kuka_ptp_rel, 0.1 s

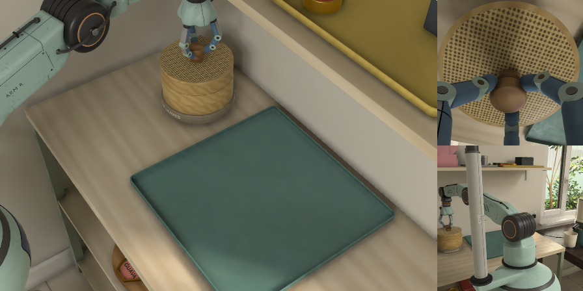R joints -14 65 29 -1 81 118, 678 172 177, 0 0 -100, -24 -97 0, 33, tips 0 -24 145, 19 9 145, -23 16 146. Torso joints 309. Base. Camera -1 -855 1122, 40 55 -73, 81 -59 0

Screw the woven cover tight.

PTP_REL {A1 -0.02, A2 0.31, A3 -0.57, A4 -0.01, A5 0.28, A6 0.01}
GRIP(19.7)
